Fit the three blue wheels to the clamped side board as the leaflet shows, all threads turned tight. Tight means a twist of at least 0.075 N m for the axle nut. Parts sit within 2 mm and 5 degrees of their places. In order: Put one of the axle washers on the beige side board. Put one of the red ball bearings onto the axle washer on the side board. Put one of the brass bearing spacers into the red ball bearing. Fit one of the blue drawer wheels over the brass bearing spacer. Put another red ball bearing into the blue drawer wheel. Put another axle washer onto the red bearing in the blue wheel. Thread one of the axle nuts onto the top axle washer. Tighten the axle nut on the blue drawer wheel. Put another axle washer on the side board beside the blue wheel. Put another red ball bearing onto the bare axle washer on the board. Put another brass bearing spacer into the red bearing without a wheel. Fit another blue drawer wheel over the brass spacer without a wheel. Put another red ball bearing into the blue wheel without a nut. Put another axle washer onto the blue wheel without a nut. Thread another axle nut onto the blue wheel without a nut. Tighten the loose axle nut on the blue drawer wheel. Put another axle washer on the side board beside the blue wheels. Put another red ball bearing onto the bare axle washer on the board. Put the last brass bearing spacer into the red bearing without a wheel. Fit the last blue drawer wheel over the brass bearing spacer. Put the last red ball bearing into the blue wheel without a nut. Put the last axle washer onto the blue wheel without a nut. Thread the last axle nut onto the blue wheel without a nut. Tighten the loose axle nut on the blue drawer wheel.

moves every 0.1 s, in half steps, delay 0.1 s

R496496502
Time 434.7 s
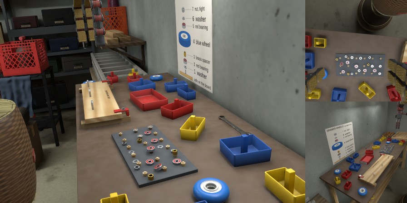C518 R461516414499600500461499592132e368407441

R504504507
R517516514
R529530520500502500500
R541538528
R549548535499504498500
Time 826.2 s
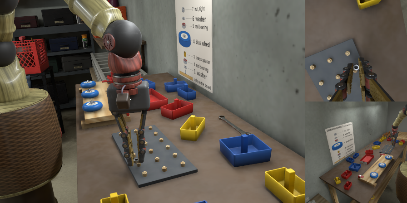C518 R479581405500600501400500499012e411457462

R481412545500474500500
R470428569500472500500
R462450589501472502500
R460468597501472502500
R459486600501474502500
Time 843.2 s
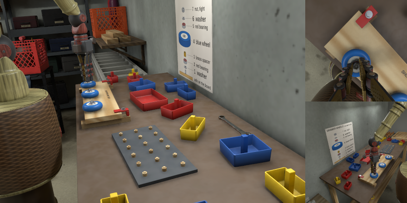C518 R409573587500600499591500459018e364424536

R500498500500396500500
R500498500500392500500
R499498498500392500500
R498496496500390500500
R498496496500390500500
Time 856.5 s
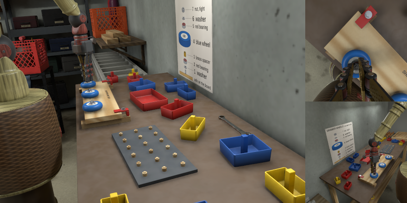C518 R409573588499600500589500454012e364425536

R500496496500490500500
R498496496500454500500
R499498498500416500500
R499498498500398500500
R499498498500392500500
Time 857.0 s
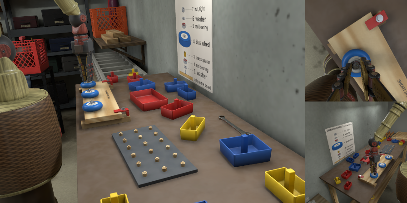C518 R409573587499600499599501485021e364425536

R499496498500390500500
R499496498502392499500
R499496498502392499500
R498498496500390500500
R499498498500390500500
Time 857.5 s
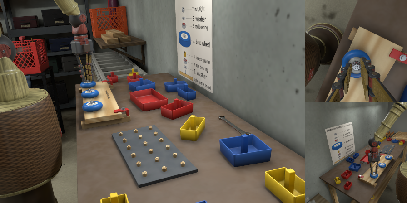C518 R409573587500600500566501575021e364425536

R501498497500392500500
R501496497500392500500
R498496496500392500500
R499496498500390500500
R499496498500390500500
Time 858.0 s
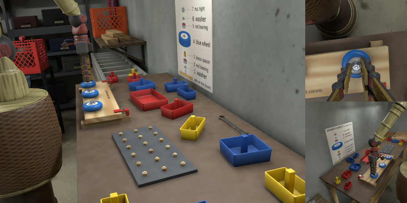C518 R409573587499600499472500596021e364425536

R499496498500392500500
R498498496500392500500
R498498496500390500500
R498498496500390500500
R499496498500392500500
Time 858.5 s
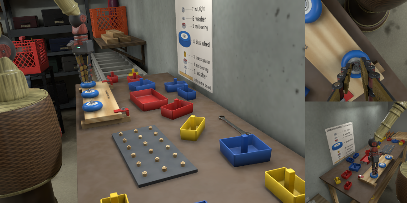C518 R409573587499600499404499527021e364425536

R499496498500392500500
R501496497500392500500
R500498496500390500500
R498498496500390500500
R498498496500392500500
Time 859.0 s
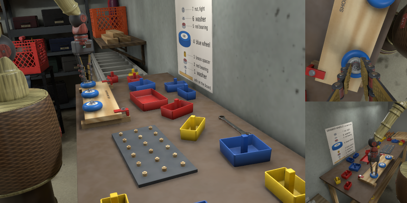C518 R410573587499600499425499433021e365425536

R499496498502392499500
R499496498502398499500
R499496498500436500500
R499498498500476500500
hold
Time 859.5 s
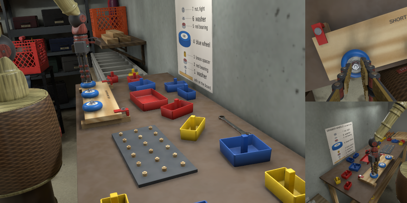C518 R409573587500600499503499400021e364425536

hold
R498496496500502500479
hold
R499496498500502500500
R499496498500510500500
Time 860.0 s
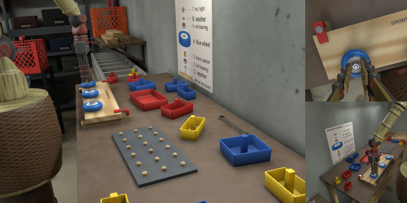C518 R409573587499600499505499400021e364425536

R501498497500546500500
R501498497500584500500
R499498494500604500500
R497498495500608500500
R497498495500606500500
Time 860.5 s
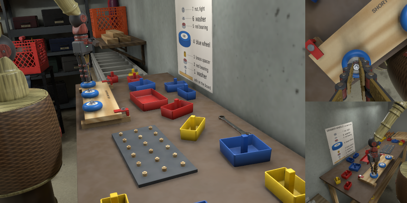C518 R410573588499600499454499411012e364425536

R497498495500606500500
R497498495500606500500
R497498495500608500500
R497498495500608500500
R495498496501606502500
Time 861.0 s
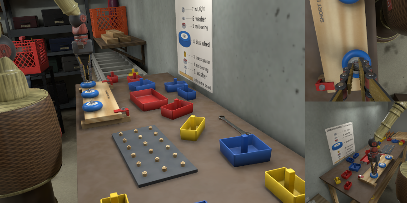C518 R410573588500600500401500489011e364425536

R495498496501606502500
R495498496501608502500
R495498496498608501500
R496498497499606503500
R496498497501606502500
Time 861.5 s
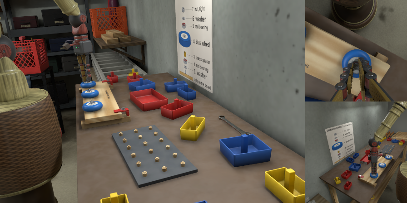C518 R410573587500600499436501577011e364425536

R496498497502608499500
R496498497500608500500
R496498497501606502500
R496498497501606502500
R497498499502602499500
